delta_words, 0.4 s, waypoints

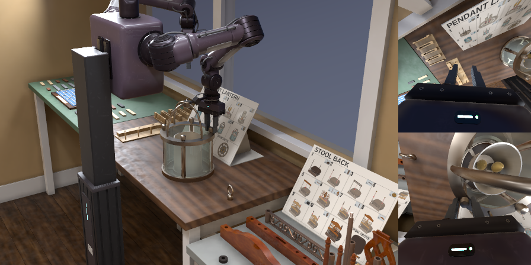R 51 789 1955, 0 100 0, -75 0 66, 30. L -51 624 2357, 0 100 0, 6 0 -100, 32. Base. Camera 990, 0 38 92, 100 0 0

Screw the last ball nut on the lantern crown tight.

R up 1 away 1 ccw 55 L right 0 tipaway 0 B500500500
